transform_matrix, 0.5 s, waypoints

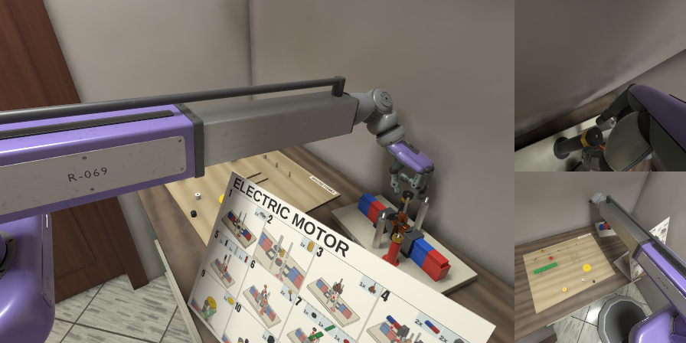R 886 -106 113, -12 -15 -98, 43 -90 9, 17, tips 17 22 122, 17 73 123, 6 35 80, -8 30 72, -18 31 64. Base. Camera 282 -422 584, 41 72 -57, 86 -51 -3
matrix: 0.894 0.431 -0.124 0.886 0.412 -0.898 -0.155 -0.106 -0.178 0.087 -0.980 0.113; gripper: 0.017; thumb: 0.017 0.022 0.122; index: 0.017 0.073 0.123; middle: 0.006 0.035 0.080; ring: -0.008 0.030 0.072; little: -0.018 0.031 0.064
base: 0.000 0.000 0.000

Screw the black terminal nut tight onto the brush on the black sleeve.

matrix: 0.425 0.905 0.005 0.885 0.890 -0.417 -0.186 -0.105 -0.166 0.083 -0.983 0.112; thumb: 0.015 0.022 0.122; index: 0.015 0.073 0.123; middle: 0.006 0.036 0.086; ring: -0.009 0.032 0.077; little: -0.018 0.032 0.068
